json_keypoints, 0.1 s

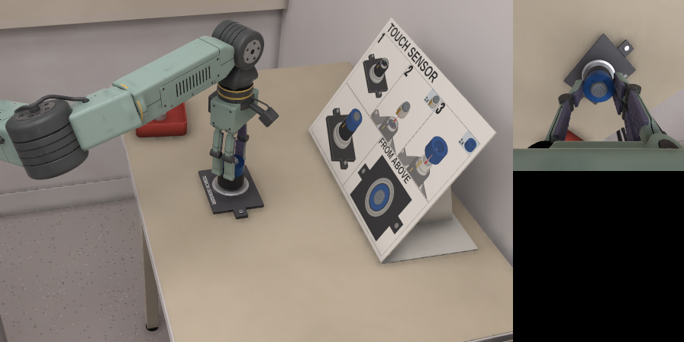R 720 22 72, 0 0 -100, -45 -89 0, 48. Base. Camera 784 -1052 874, -1 79 -61, 100 6 6
{"arm": {"points": [719.9, 22.5, 191.8, 735.5, 52.5, 71.8, 704.7, -8.2, 71.9]}, "base": [0.0, 0.0, 0.000]}

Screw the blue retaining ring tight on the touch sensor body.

{"arm": {"points": [719.0, 22.9, 191.8, 731.3, 49.2, 71.8, 707.2, -3.9, 71.9]}}
